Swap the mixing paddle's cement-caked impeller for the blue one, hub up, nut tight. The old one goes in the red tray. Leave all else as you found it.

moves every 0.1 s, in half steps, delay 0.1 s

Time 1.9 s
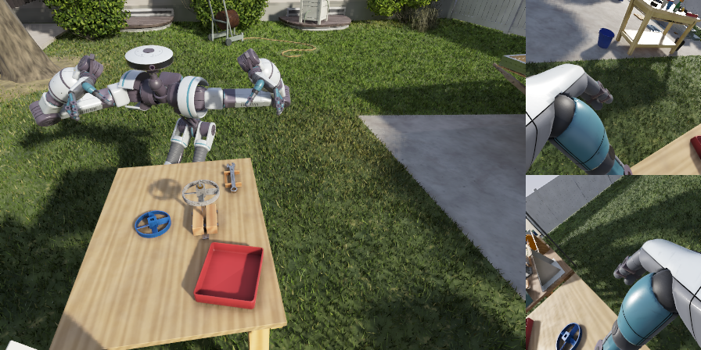C536 R320637565564552444431508428119t521486652i530630654m506630655e215676636 L502641579480565427402486514119t521514652i530370654m506370654e529678698

hold
R500496500 L500498500
R500488500e512506489 L502490501e503508479
R500476503e520506483 L502478501e503510466
R502466501e523498483 L500466500e506500460
R502458501e523488486 L500458500500500500500e504490459
R502446501e523478486 L499448502e502482454
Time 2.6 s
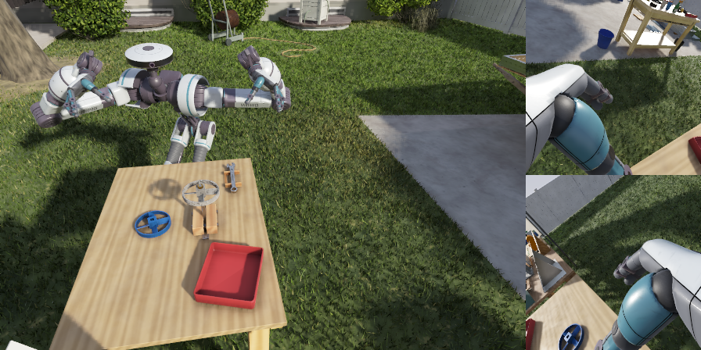C536 R320631566564552444431508428119t521486652i530630654m506630655e219676632 L502634579480565427402485514119t521514652i530370654m506370654e530678690

R502442501e525470487 L500442500e502474454
R500446500e519468490 L500446500e502470462
R500452500e515470495 L498452499e501470472
R498452499e514468496 L498452499500500500500e500468473
R500450500e514466496 L500450500e500466476
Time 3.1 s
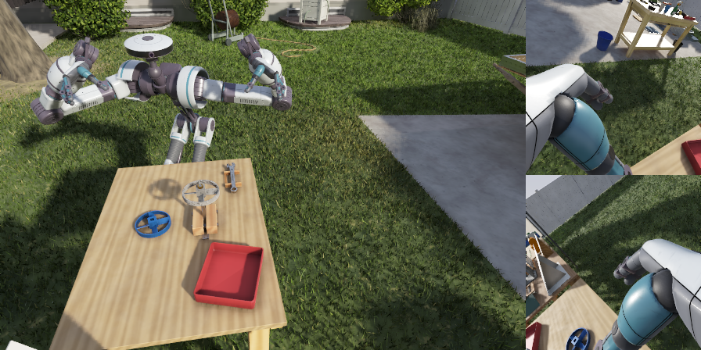C536 R320617566565552444431508428119t521486652i530630654m506630655e224668630 L502621579480565427402485514119t521514652i530370654m506370654e530671681

R500450500497500500500e513464498 L500452500e500464479
R502458501e508470499 L500460500e500468484
R500462500e510472498 L500462500e499472483
R500460500e511470496 L500460500e499472483
R500462500e511470499 L500462500e497472485
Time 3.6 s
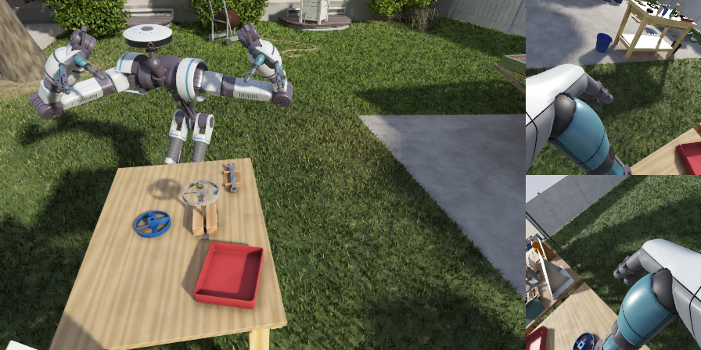C536 R320607566564551443431507428119t521486652i530630654m506630655e226660630 L502611580480565427402485514119t521514652i530370654m506370654e530663676

R500460500e511468499 L500460500e499468486
R500458500e511466499 L500460500e499468486
R500460500e511468499 L500460500e498466487
R500460500e511468502 L500460500e499466492
R500456500e513464501 L500456500e500458494
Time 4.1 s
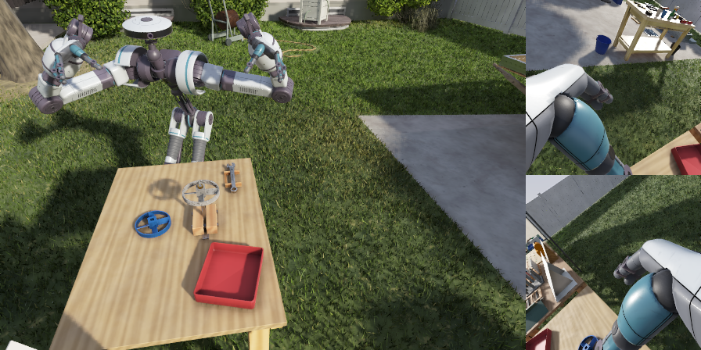C536 R320596566565551443431507428119t521486652i530630654m506630655e229652630 L502600580480565426402485514119t521514652i530370654m506370654e530655673

R499460502e511468502 L500460500e501460498
R500462503e511472502 L500462500e502462501
R500464500e513472503 L500464500e502464501
R501462498e515472505 L500462500e502462501
R500468497e516476506 L498464499e502460504
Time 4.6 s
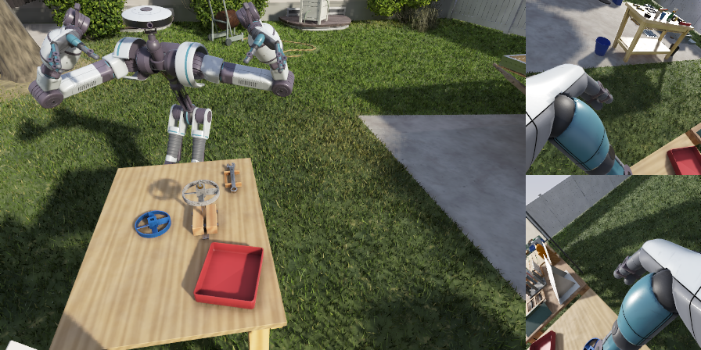C536 R320587566565551443431507428119t521486652i530630654m506630655e232645630 L502591580480565426402485514119t521514652i530370654m506370654e530645673

R500472497e518482507 L497470497e502462507
R498484496503500500500e518494510 L498482496e502470510
R498496496e519506503
Re514510499 L500500497501500498500
R500508497 L500504497503500500500
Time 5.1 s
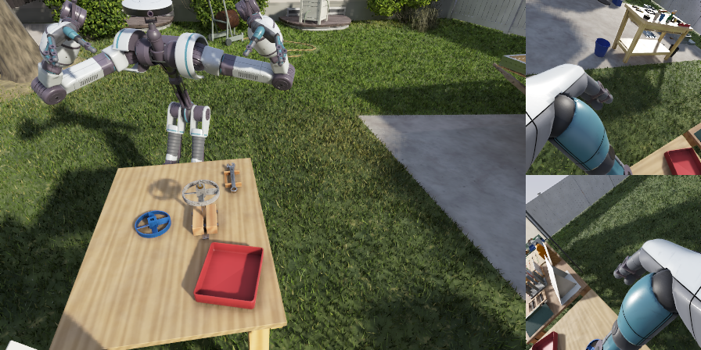C536 R320582566565552444431508428119t521486652i530630654m506630655e236645632 L502586579480565427402486514119t521514652i530370654m506370654e531639675

hold
hold
L500498503
hold
B499502499
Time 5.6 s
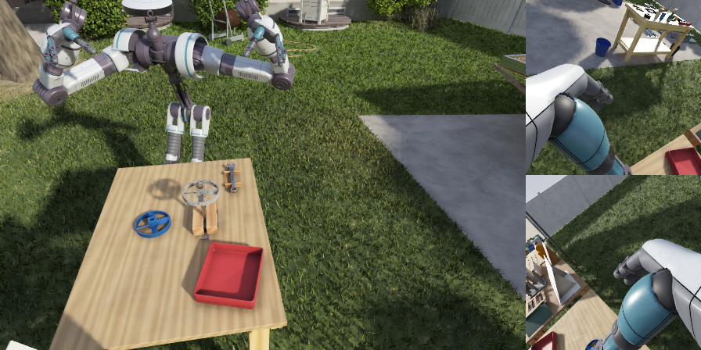C536 R320583565565552444431508428119t521486652i530630654m506630655e236644632 L502586579480566427402486514119t521514652i530370654m506370654e531639674

B498504499
B496507498
B494510497
B492513495
B491516494
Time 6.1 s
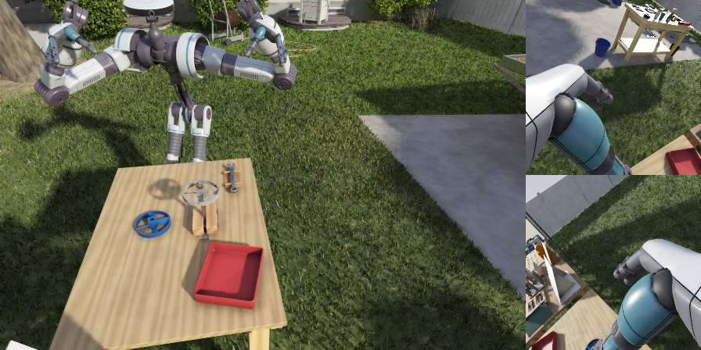C536 R323583567564552443431508429119t521486652i530630654m506630655e240644634 L505586579480566427402486515119t521514652i530370654m506370654e534639674

B490519494
B489522493
B487524492
B485526491
B484528490
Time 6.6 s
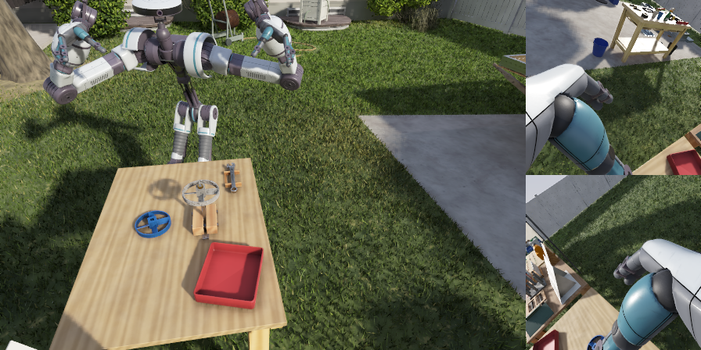C536 R331583570563552442429508430119t521486652i530630654m506630655e250644640 L513586577478566428403486517119t521514652i530370654m506370654e545639672

B483530490
B482532489
B481535489
B480537488
B479538487
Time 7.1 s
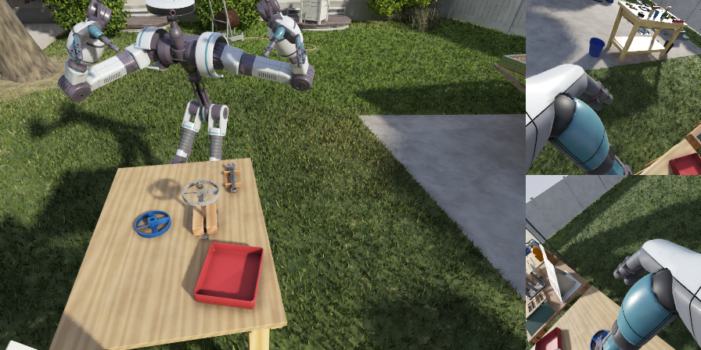C536 R344583576560552439426508433119t521486652i530630654m506630655e265644648 L526586576475566429403486521119t521514652i530370654m506370654e562639669

B479539486
B478540486
B477542486
B477542486
B477543486
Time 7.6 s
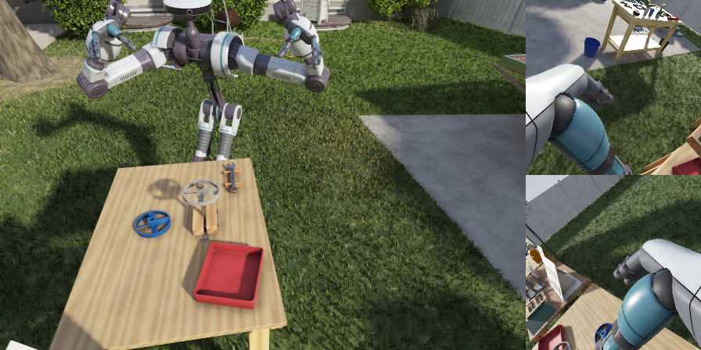C536 R358583581558552437423508436119t521486652i530630654m506630655e284644658 L540586574472566430404486525119t521514652i530370654m506370654e582639664

B476544485
B476544485
B476544485
B476544486
B476544485
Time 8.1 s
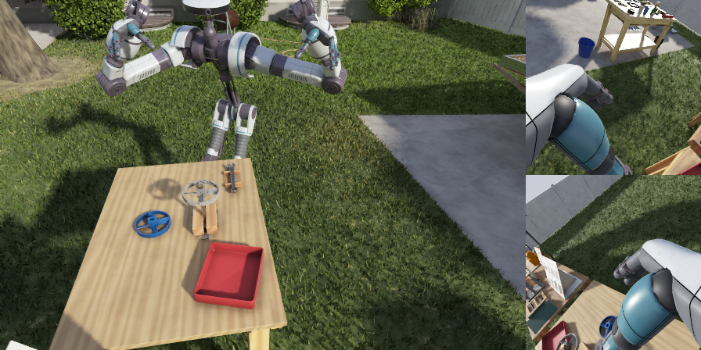C536 R377582587554552434420508441119t521486652i530630654m506630655e306644667 L559586570468566432406486530119t521514652i530370654m506370654e603639658

B476543485
B477542485
B477542486
B478541487
B478539487
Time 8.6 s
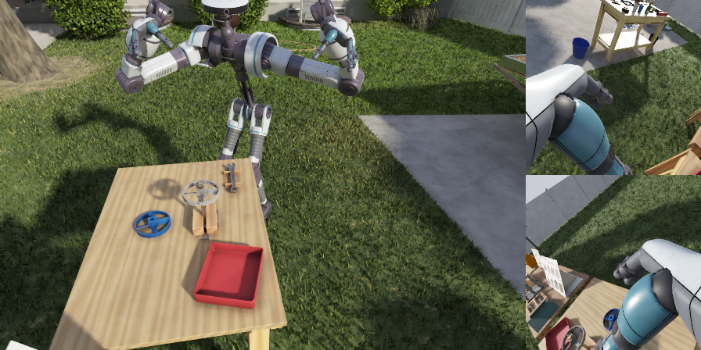C536 R392582592551552431417508445119t521486652i530630654m506630655e327644675 L573586566465566433407486535119t521514652i530370654m506370654e624639652

B479538487
B480536487
B481535488
B482532489
B484531490
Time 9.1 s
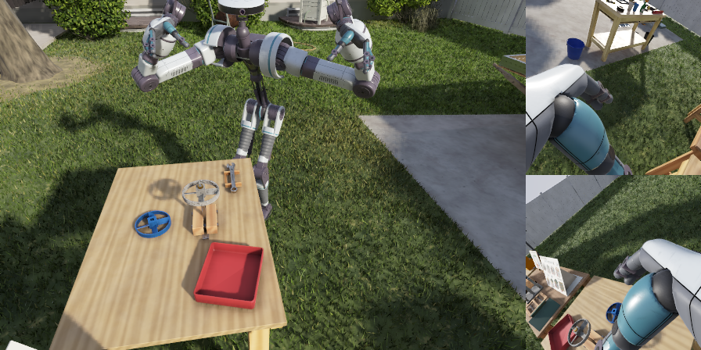C536 R407582595548552429415508448119t521486652i530630654m506630655e345644681 L587586561462566435409486539119t521514652i530370654m506370654e641639645

B485528491
B486526491
B487523492
B488521493
B489519494
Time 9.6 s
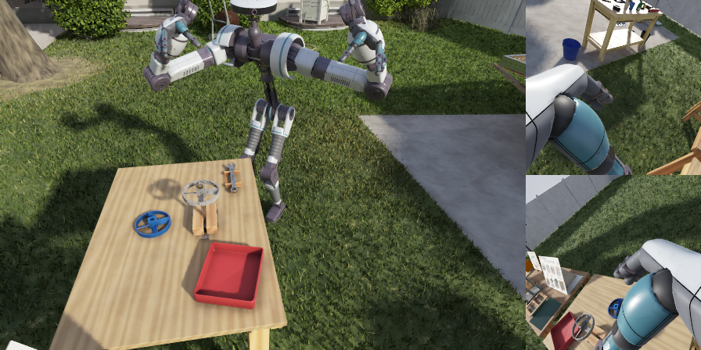C536 R418582597546552428413508451119t521486652i530630654m506630655e358644685 L596586557460566436410485542119t521514652i530370654m506370654e652639640

B491516495
B493513496
B495510497
B496507497
B497504498
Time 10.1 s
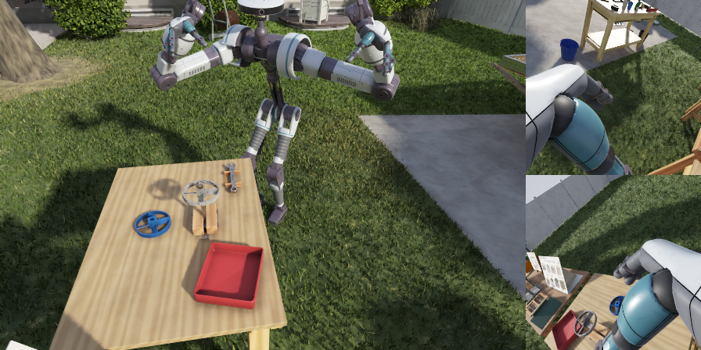C536 R424582597544552427412508452119t521486652i530630654m506630655e365644686 L602586555459566437411485543119t521514652i530370654m506370654e658639637

hold
B500502500
B501504499
B502507498
B503510497
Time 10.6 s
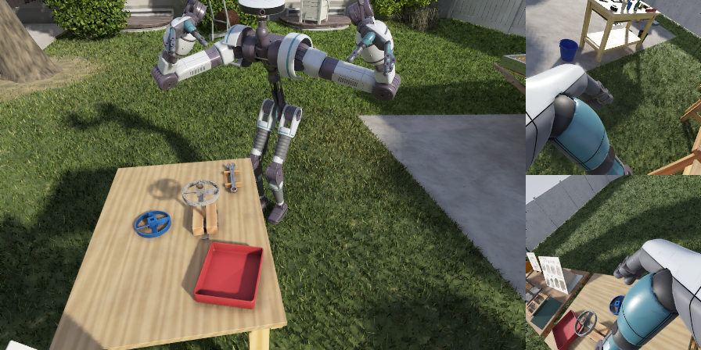C536 R425582598544552427412508453119t521486652i530630654m506630655e366644686 L602585555459565437411486543119t521514652i530370654m506370654e659639636

B503512496
B504515496
B504517495
B505519494
B506521493
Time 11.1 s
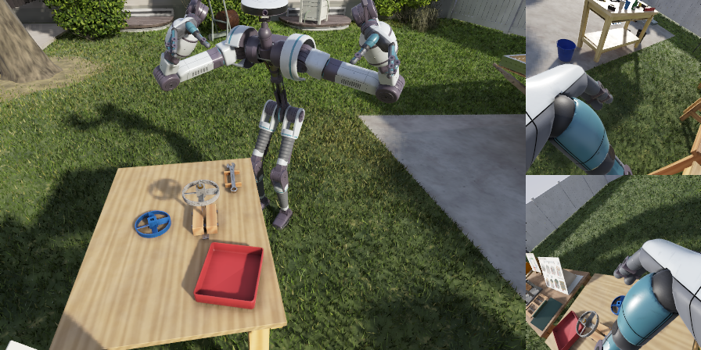C536 R428582593543552426412508454119t521486652i530630654m506630655e370644682 L605586547458566437412486545119t521514652i530370654m506370654e663639628

B507524493
B507526492
B508528492
B508530491
B509532491
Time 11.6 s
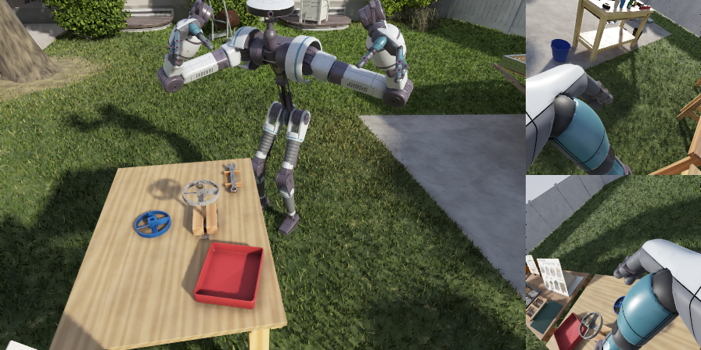C536 R433582585541552425410508456119t521486652i530630654m506630655e378644676 L608586534456566439413486547119t521514652i530370654m506370654e669639613

B509534489
B510536489
B510537489
B511538489
B511539488
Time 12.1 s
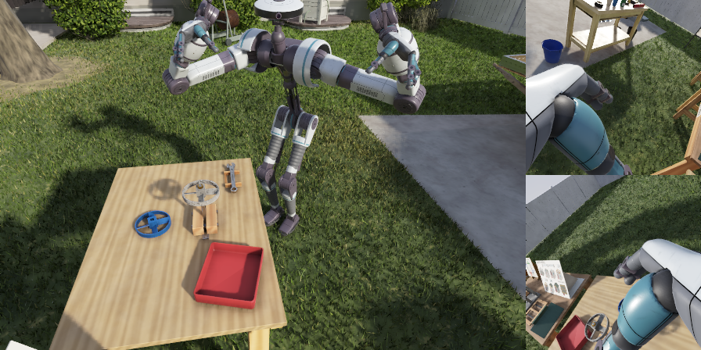C536 R439582575538552423409508459119t521486652i530630654m506630655e388644667 L612586518454566440415486550119t521514652i530370654m506370654e676639593

B511541488
B511542488
B512542487
B512543487
B512543487
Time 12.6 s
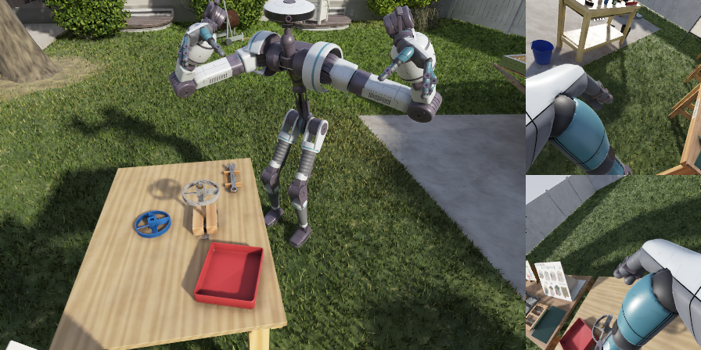C536 R447582561535552422407508464119t521486652i530630654m506630655e399644656 L617586496451566442417486554119t521514652i530370654m506370654e684639570

B512544487
B512544486
B512544487
B512543487
B512543487
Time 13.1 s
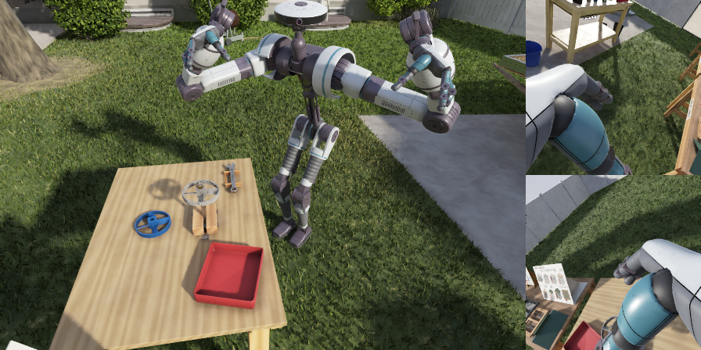C536 R453582548531552420406508468119t521486652i530630654m506630655e410644644 L621586476449566445419486557119t521514652i530370654m506370654e691639545

B512543487
B512542487
B512541488
B511541488
B511540488
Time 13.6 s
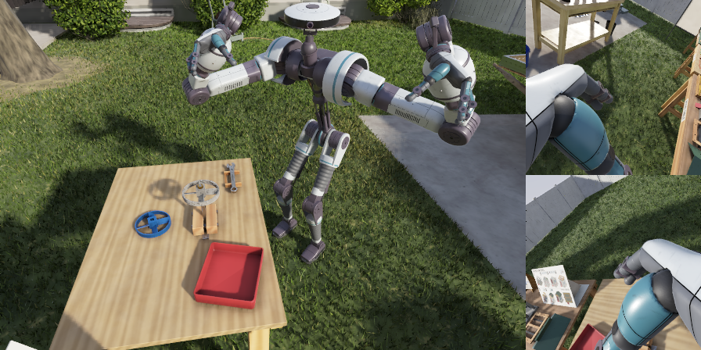C536 R459582534528552419404508472119t521486652i530630654m506630655e420644632 L623586455446566447422486561119t521514652i530370654m506370654e696639521

B510538488
B510536489
B510535490
B510534490
B509532490
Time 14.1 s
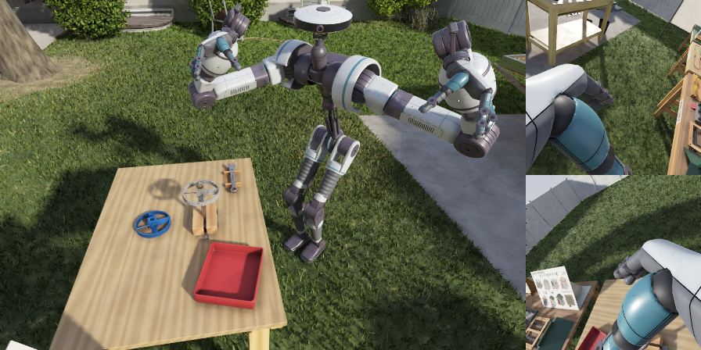C536 R464582520524552418403508476119t521486652i530630654m506630655e429644621 L625586434444566449425486564119t521514652i530370654m506370654e700639499

B508530491
B507528492
B507526492
B506524493
B506521494
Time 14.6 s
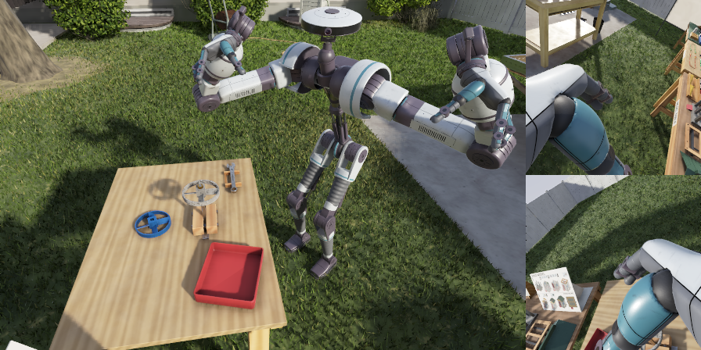C536 R467582511522552417403508479119t521486652i530630654m506630655e435644613 L626586420443566451427486566119t521514652i530370654m506370654e703639483

B505519494
B505516495
B504514496
B503512497
B502509497
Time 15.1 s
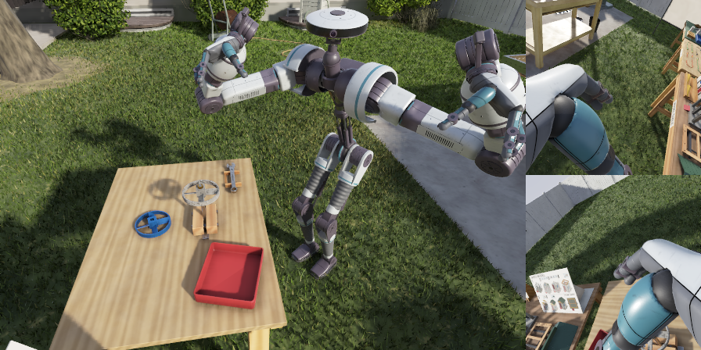C536 R469582506521552417402508480119t521486652i530630654m506630655e438644608 L626586413442566452428486567119t521514652i530370654m506370654e704639474

B501506498
B501504499
hold
hold
hold
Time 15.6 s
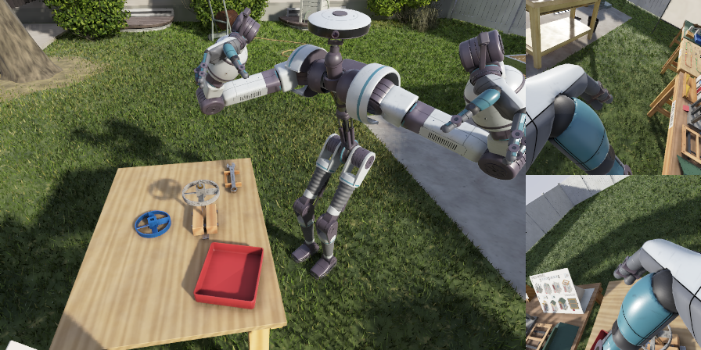C536 R469582504520552417402508481119t521486652i530630654m506630655e439644607 L626586410442566452428486568119t521514652i530370654m506370654e704639472

hold
Ri498500500m500485500
Ri495500500m500452488
Ri493500499m502431459
Ri494500499m503443442
Rm503472453
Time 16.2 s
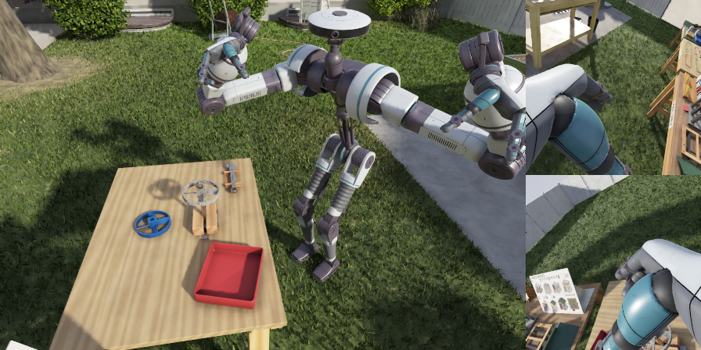C536 R469582504520552417402508481088t521486652i523629653m507561617e439644607 L626586411442566452428486568119t521514652i530370654m506370654e704639472

hold
Rm500499493
hold
hold
Li498500500m500510500
Li496500500m500537493
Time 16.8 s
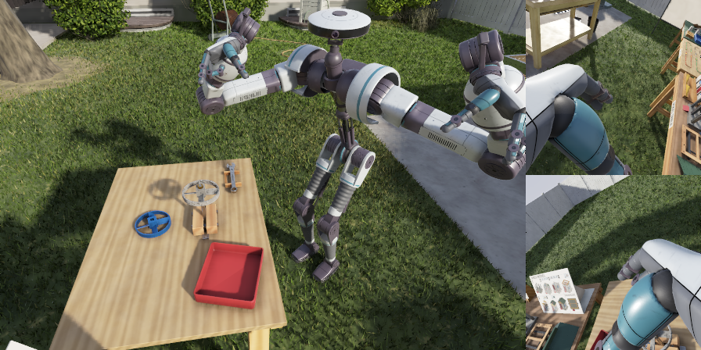C536 R469582504520552417402508481085t521486652i522629653m508554593e439644607 L626586411442566452428486568119t521514652i530370654m506370654e704639472

Li493500499m501565468
Li494500499m502561450
Lm503536448
hold
Li499500500m501503487
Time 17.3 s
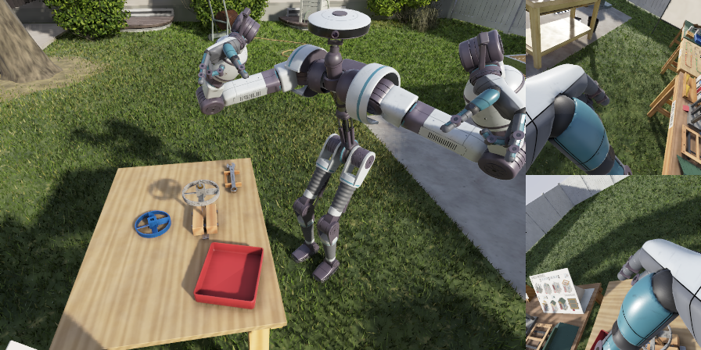C536 R469582504520552417402508481085t521486652i522629653m508554593e439644607 L626586411442566452428486568086t521514652i522371653m508444600e704639472

Lm500501496
hold
Lm500500499
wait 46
L500500497
L498502496
L498502493
